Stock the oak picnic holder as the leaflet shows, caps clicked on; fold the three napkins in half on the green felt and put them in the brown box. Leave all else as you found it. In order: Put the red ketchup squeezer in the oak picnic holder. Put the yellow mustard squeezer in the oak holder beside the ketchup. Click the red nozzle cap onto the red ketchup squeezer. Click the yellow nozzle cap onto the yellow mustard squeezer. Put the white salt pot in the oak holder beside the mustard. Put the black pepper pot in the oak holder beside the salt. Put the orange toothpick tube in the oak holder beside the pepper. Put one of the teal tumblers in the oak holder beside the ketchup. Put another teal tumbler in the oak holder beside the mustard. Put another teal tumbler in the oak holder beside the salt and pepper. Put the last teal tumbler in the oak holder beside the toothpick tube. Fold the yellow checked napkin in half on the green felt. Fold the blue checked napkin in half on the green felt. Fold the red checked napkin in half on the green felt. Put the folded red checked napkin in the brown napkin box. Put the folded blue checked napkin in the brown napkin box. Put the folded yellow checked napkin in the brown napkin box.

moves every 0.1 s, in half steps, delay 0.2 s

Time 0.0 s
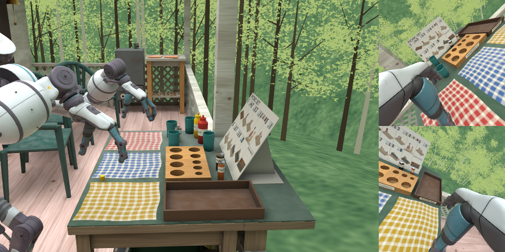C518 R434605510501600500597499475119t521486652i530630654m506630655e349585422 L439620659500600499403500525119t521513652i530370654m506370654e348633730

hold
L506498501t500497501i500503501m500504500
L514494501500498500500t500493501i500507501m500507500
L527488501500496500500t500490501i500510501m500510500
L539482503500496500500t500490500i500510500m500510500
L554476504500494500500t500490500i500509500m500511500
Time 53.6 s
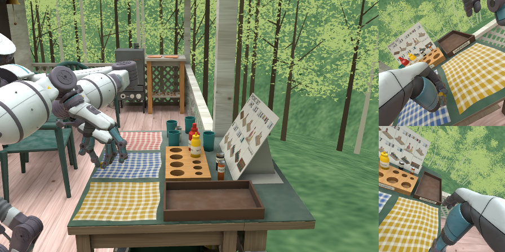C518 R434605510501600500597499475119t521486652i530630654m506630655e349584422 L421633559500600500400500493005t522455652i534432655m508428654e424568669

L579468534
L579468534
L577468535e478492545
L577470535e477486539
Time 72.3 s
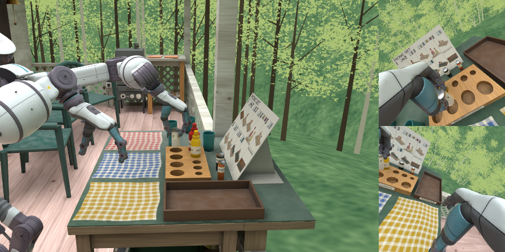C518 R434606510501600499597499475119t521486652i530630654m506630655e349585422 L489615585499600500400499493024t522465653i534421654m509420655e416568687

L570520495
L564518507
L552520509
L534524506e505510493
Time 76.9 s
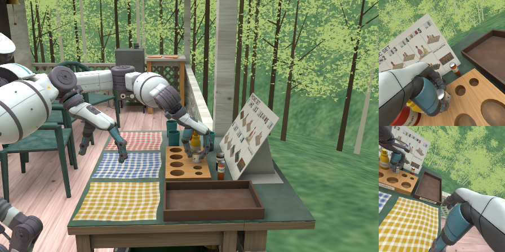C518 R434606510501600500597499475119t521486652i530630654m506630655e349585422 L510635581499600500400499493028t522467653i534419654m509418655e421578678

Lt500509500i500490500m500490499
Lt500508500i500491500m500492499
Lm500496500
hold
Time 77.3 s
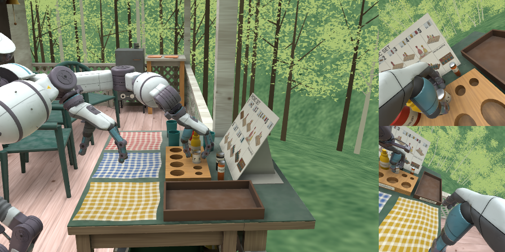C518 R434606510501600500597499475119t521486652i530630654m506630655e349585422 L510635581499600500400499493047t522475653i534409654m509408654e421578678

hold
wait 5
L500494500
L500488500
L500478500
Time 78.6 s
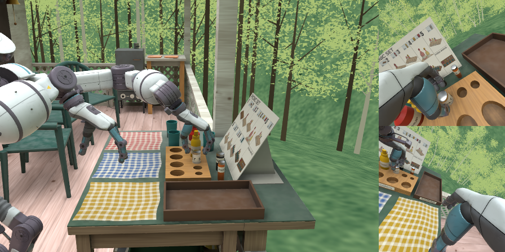C518 R434606510501600500597499475119t521486652i530630654m506630655e349585422 L510628581499600500400499493050t521477653i534407654m509407655e421576678

L531462504e505480485
L544480506e508486478
L554492506500500498500
L556502508
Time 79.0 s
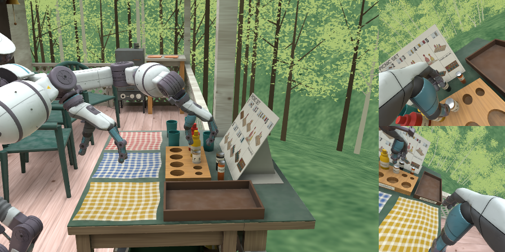C518 R434605510501600500597499475119t521486652i530630654m506630655e349584422 L516620582499600500400499493050t522477653i534407654m509407655e422571675

L556506508
L556508506
L552514507
L537530503
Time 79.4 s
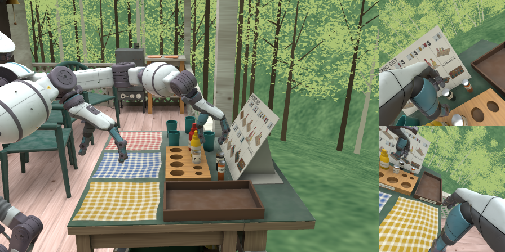C518 R434606510501600500597499475119t521486652i530630654m506630655e348584422 L528621584499600500400499493050t522477653i534407654m509407655e425573669

L523544504e504514491
L511554502
L504550501
L500544500
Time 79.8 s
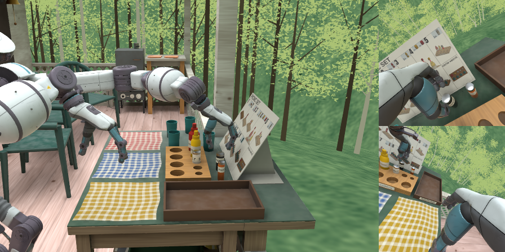C518 R434606510501600500597499475119t521486652i530630654m506630655e349584422 L534629584500600500400500492050t522477653i534407654m509407655e426576665

L500532500
L498524500
L500516500
hold
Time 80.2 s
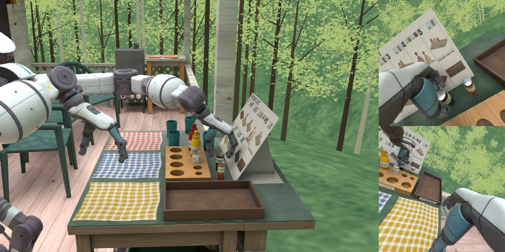C518 R434605510501600500597499475119t521486652i530630654m506630655e349584422 L534637585500600500400500492050t522477653i534407654m509407655e426580666

hold
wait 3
Lt500495500i500503500m500504500
Lt500492500i500507500m500507500
Lt500489500i500510500m500510500
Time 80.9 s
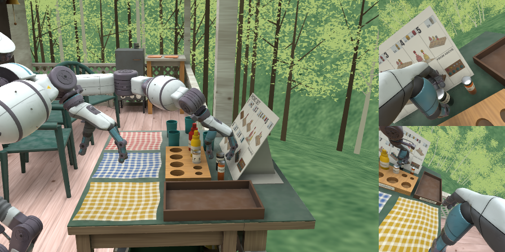C518 R434606510501600500597499475119t521486652i530630654m506630655e349584422 L534638584500600500400500492050t522477653i534407654m509407655e426581666

Lt500489500i500510500m500511500
Lt500491500i500510500m500506500
Lt500502500i500505500m500501500
Lt500500499i499500500m500503499
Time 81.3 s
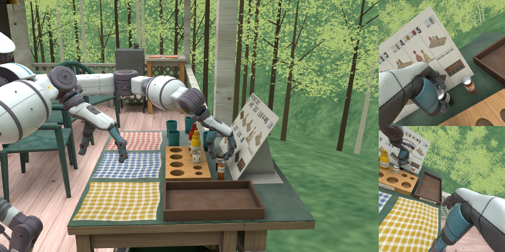C518 R434606510501600500597499475119t521486652i530630654m506630655e349584422 L534638585500600500400500492027t522466653i534418655m509418655e426581666

Lt500492498i499502499m500506498
Lt501484496i499505498m499508497
Lt502480495i499508498m499510497
Li499508498m499510496
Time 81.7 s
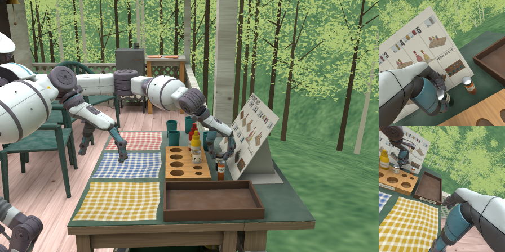C518 R434606510501600500597499475119t521486652i530630654m506630655e349584422 L534638585500600500400500492026t522466653i533420654m509419655e426581666

Lt501482495
hold
hold
L500494500
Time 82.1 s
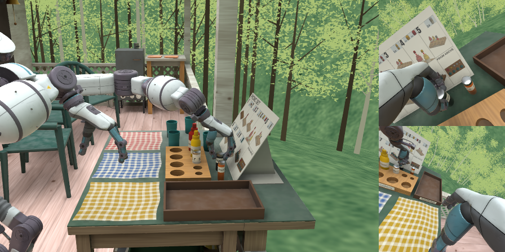C518 R434606510501600500597499475119t521486652i530630654m506630655e349584422 L534638584500600500400500492024t522464653i534421654m509419655e426581666

L500488500
L500478498
L500468500e500480500
L500456500e502476498
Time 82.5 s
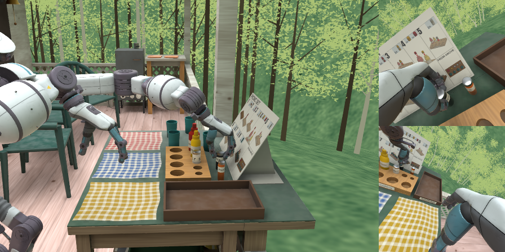C518 R434606510501600500597499475119t521486652i530630654m506630655e349584422 L534635584500600500400500493024t522464653i534421654m509419655e426580666

L498450498e500476498
L490448492e501474496
L481452483502500500500
L469468473502500498500
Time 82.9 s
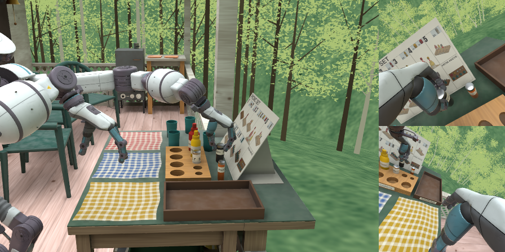C518 R434605510501600500597499475119t521486652i530630654m506630655e349585422 L533625584500600500400500493024t522464653i534421654m509419655e426574666

L461480464501500496500
L457494463
L454496462502500498500
L454498460e501490494
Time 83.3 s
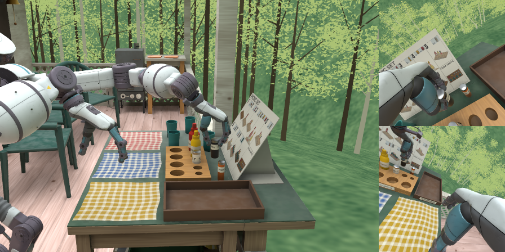C518 R434605510501600500597499475119t521486652i530630654m506630655e349585422 L525620577503600501400503492024t522464653i534421654m509419655e426572666

L454500462502500500500e502488489
L457504467502500498500e501496496
L460512473e502502498
L471520485
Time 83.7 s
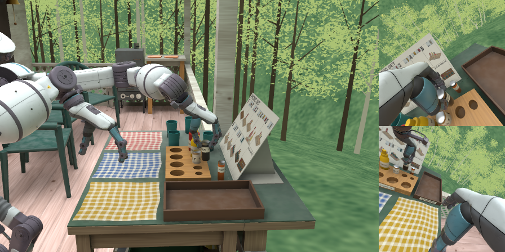C518 R434605510501600500597499475119t521486652i530630654m506630655e349584422 L516620569505600502400505492024t522464653i534421654m509419655e426571665

L481520495t500483495
L488520502
L492512501
L496506501
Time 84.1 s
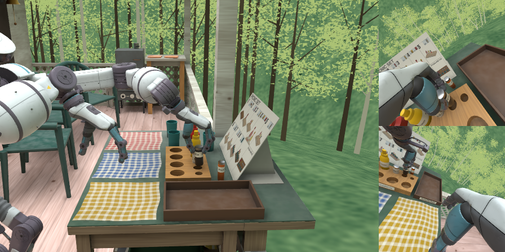C518 R434606510501600500597499475119t521486652i530630654m506630655e349585422 L511625567505600502400505492024t522464653i534421654m509419655e426573666

hold
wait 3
L502500500
L502502500498500502500
L500506502
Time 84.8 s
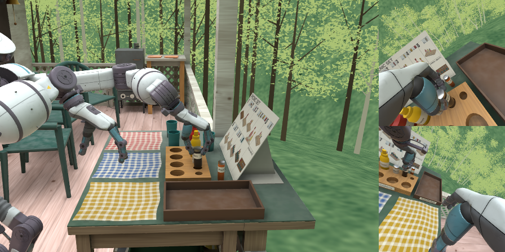C518 R434606510501600500597499475119t521486652i530630654m506630655e349585422 L510625567505600502400505492024t522464653i534421654m509419655e426573666

L500508502498500502500
L502508502498500502500
L502508500
L500508500
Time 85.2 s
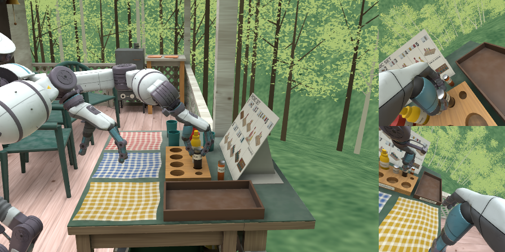C518 R434606510501600500597499475119t521486652i530630654m506630655e349585422 L511627567503600501400503492024t522464653i534421654m509419655e426574666

L498510500
L500510500
L500510500
L500510500
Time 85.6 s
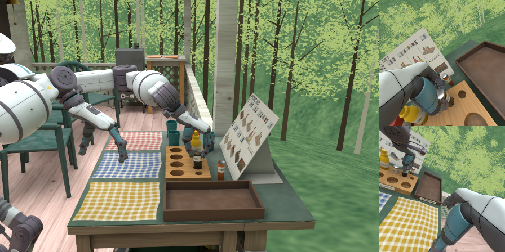C518 R434606510501600500597499475119t521486652i530630654m506630655e349585422 L511629567502600501400502492024t522464653i534421654m509419655e426575667

L500510500
L500510500
L500512500
L500512500e500498500
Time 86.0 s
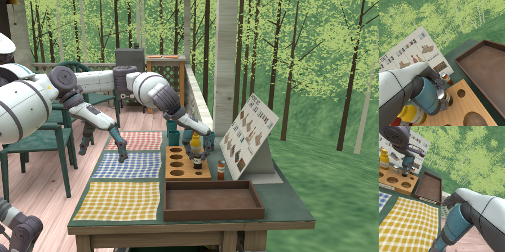C518 R434606510501600500597499475119t521486652i530630654m506630655e349585422 L511631567502600501400502492024t522464653i534421654m509419655e426577667

L500510500
L500508500
L498510500
L500512500
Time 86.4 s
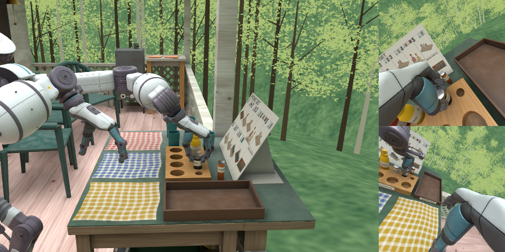C518 R434606510501600500597499475119t521486652i530630654m506630655e349585422 L511634567502600500400502492024t522464653i534421654m509419655e426577667

L500512500
L500500500
hold
hold
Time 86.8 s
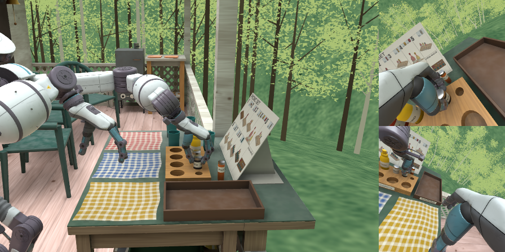C518 R434605510501600500597499475119t521486652i530630654m506630655e349585422 L511635567503600500400503492023t521464653i534421654m509419655e426578667

hold
hold
L500500500
Lt500487497i499506498m500508498
Lt500496499i500502499m500503499
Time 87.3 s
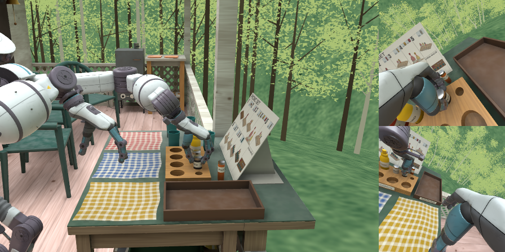C518 R434605510501600500597499475119t521486652i530630654m506630655e349585422 L511635567502600500400502492024t521464653i534421654m509419655e426578667

Lt500501500i500499500m500499500
hold
Li500499500m500499500
Lt500501500i500499500
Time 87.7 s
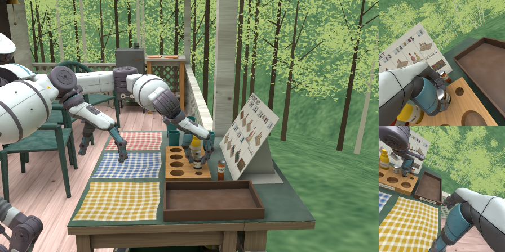C518 R434605510501600500597499475119t521486652i530630654m506630655e349585422 L511635567502600500400502492027t521466653i534420654m509417655e426578667

Lt500503500i500497500m500497500
Lt500508500i500492500m500493499
Lt500509500i500490500m500491499
Lt500506500i500493500m500495499
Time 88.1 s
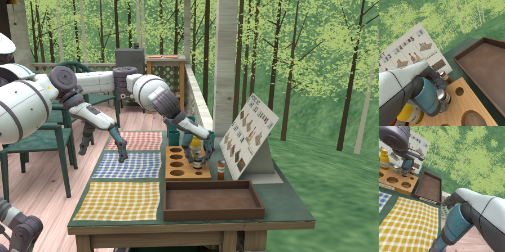C518 R434606510501600500597499475119t521486652i530630654m506630655e349585422 L511635567502600500400502492034t521469653i534416654m509414655e426578667

Lm500498500
hold
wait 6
L500494500
L500488500
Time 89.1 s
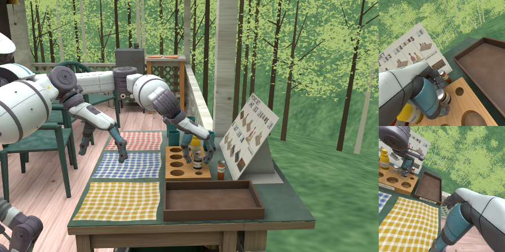C518 R434606510501600500597499475119t521486652i530630654m506630655e349585422 L511635567502600500400502492046t521475653i534409654m509408654e426578667

L500478500
L500470500
L500460500
L502452500e501476494
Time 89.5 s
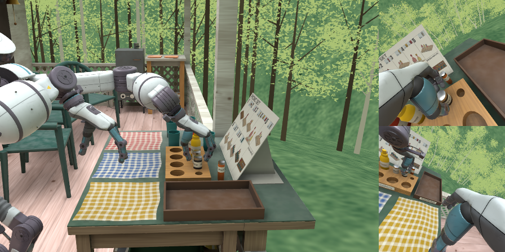C518 R434606510501600500597499475119t521486652i530630654m506630655e349585422 L511630567502600500400502492046t521475653i534409654m509408654e426576667

L515452495e502472487
L529458493
L541478489500500502500
L551492489
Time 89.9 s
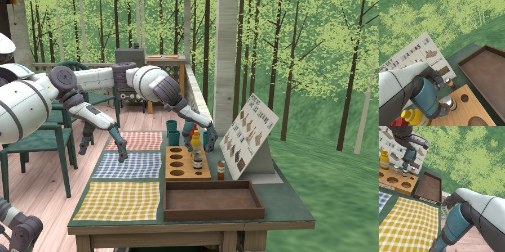C518 R434605510501600500597499475119t521486652i530630654m506630655e349585422 L514621567502600500400502492046t521475653i534409654m509408654e426571664

L555504488500500502500
L555506488
L552508486498500500500e511502457
L549516489
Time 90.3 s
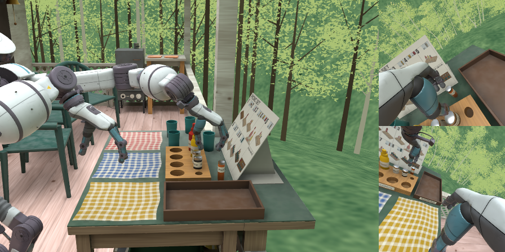C518 R434606510501600499597499475119t521486652i530630654m506630655e349585422 L525620564500600501400500492046t521475653i534409654m509408654e429572655

L535530492
L521548494
L510554500
L502550502
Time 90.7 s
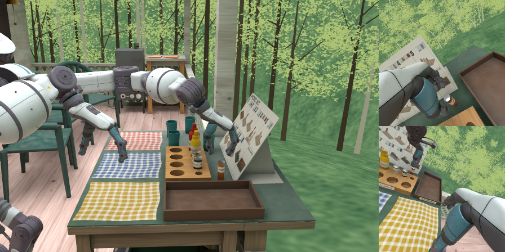C518 R434606510501600500597499475119t521486652i530630654m506630655e349585422 L533626562499600500400499492046t521475653i534409654m509408654e431575648

L500542500e500514502
L500532498
L500524500
L500516500
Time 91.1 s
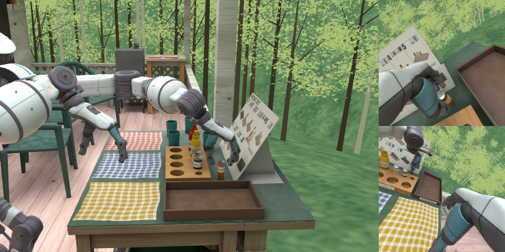C518 R434605510501600500597499475119t521486652i530630654m506630655e349585422 L533635562500600500400500492046t521475653i534409654m509408654e431579648

hold
hold
hold
L500500500
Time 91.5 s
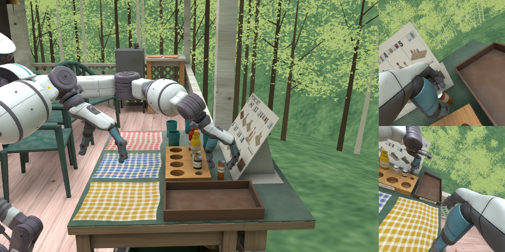C518 R434606510501600500597499475119t521486652i530630654m506630655e349585422 L533638562500600500400500492046t521475653i534409654m509408654e431580648

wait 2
Lt500496500i500503500m500503500
Lt500493500i500507500m500507500
L498500502t500490500i500510500m500509500
Lt500489500i500511500m500510500
L500500500t500490500i500511500m500511500
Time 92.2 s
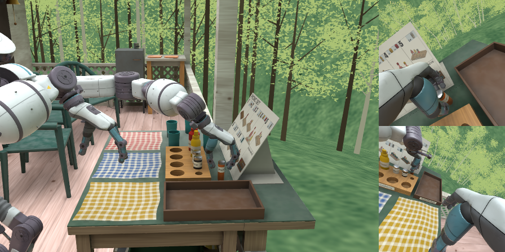C518 R434606510501600500597499475119t521486652i530630654m506630655e349585422 L533638562500600500400500492036t521470653i534414655m509413654e431580648

Lt500491500i500505500m500510500
Lt500503500i500505500m501500500
Lt501495498i499503499m500502498
Lt502487496i499505498m500505497
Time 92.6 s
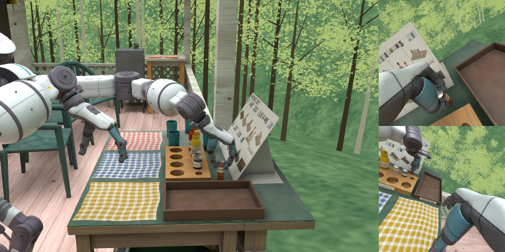C518 R434605510501600500597499475119t521486652i530630654m506630655e349585422 L533637562500600500400500492018t521462654i534424655m509423656e431580649

Lt502483495i499505498m499507497
Lt501488497i499505498m500505498
Li499506498m500506498
Lt501489497
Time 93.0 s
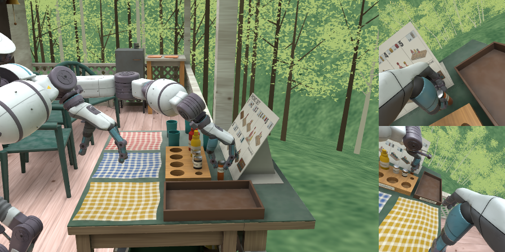C518 R434606510501600500597499475119t521486652i530630654m506630655e349585422 L533638562500600500400500492017t521461653i534425654m509423654e431580648

hold
hold
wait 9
L500494500
L500488500
